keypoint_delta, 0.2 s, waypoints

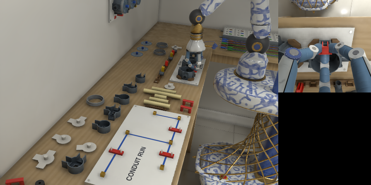R 311 587 1342, 10 99 -4, -74 4 -67, 6, tips 0 -12 146, 12 8 146, -6 4 145. Base. Camera 655, 2 49 87, 100 -5 0

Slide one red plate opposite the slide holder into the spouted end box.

R500502500496501496504500504 B500500500
